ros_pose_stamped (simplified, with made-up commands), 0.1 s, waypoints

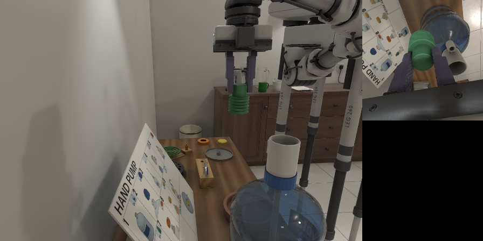R 758 226 415, 6 10 -99, -86 51 0, 29. Base. Camera 1105 607 504, -45 -84 -31, -88 48 -2
pose: {position: {x: 0.7583, y: 0.2261, z: 0.4153}, orientation: {x: -0.492, y: 0.869, z: 0.027, w: 0.052}}
gripper: {position: 0.0287}
base: {forward: 0.0000, left: 0.0000, turn_left: 0.000}

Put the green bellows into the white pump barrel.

pose: {position: {x: 0.7552, y: 0.3253, z: 0.4120}, orientation: {x: -0.578, y: 0.814, z: 0.034, w: 0.048}}
gripper: {position: 0.0257}
base: {forward: -0.0001, left: 0.0003, turn_left: 0.000}
